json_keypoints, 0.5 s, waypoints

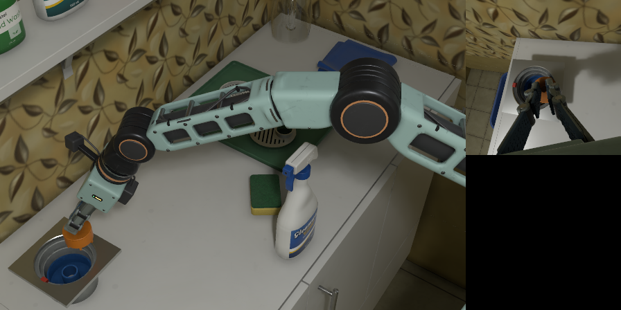R 726 402 159, 45 27 -85, 48 -88 -2, 13. Base. Camera -2 780 1078, 48 -53 -70, -75 -66 -1
{"arm": {"points": [671.7, 369.9, 261.5, 718.0, 416.1, 159.6, 733.8, 387.5, 159.0]}, "base": [0.0, 0.0, 0.000]}

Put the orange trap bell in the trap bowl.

{"arm": {"points": [672.8, 405.5, 249.5, 721.0, 448.8, 148.1, 731.4, 431.8, 147.7]}}
